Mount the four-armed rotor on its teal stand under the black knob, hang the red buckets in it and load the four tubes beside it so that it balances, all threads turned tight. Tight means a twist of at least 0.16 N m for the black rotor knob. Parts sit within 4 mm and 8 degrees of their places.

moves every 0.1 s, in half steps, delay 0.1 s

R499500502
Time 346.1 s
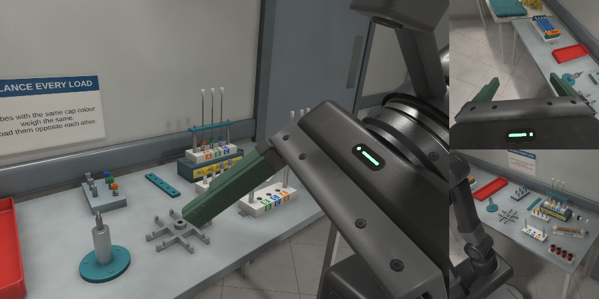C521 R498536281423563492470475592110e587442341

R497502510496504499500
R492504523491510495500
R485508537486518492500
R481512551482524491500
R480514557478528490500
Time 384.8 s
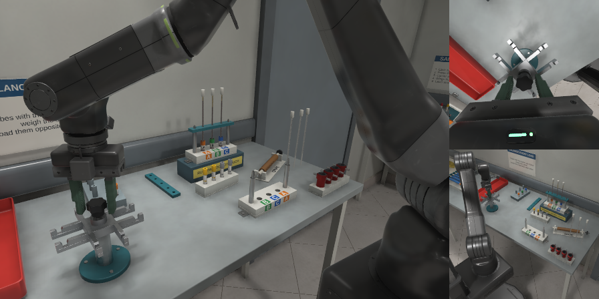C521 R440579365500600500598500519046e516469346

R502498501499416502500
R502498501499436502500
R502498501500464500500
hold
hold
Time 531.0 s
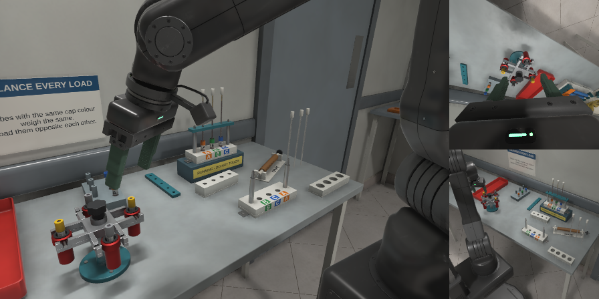C521 R464551351468594509468498405069e558446339

R559486496496498499500
R549488497498498499504
R535490500498500499500
R523494500
R510498501
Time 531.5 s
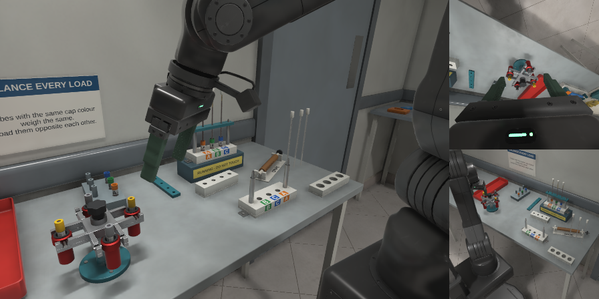C521 R478548350469595506469496405082e573443341

hold
hold
hold
hold
hold
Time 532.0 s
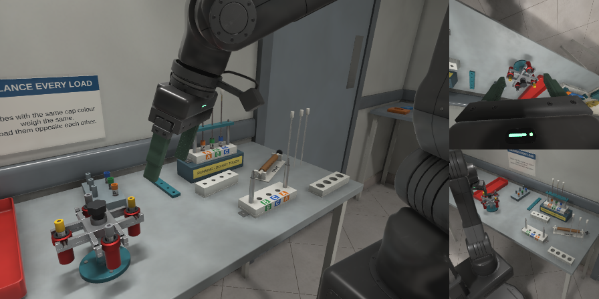C521 R478548350469595506469496405082e574443341

hold
hold
hold
hold
hold
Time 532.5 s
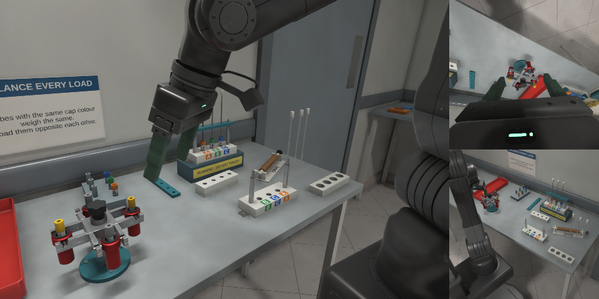C521 R478548350469595506469496405082e574443341

done
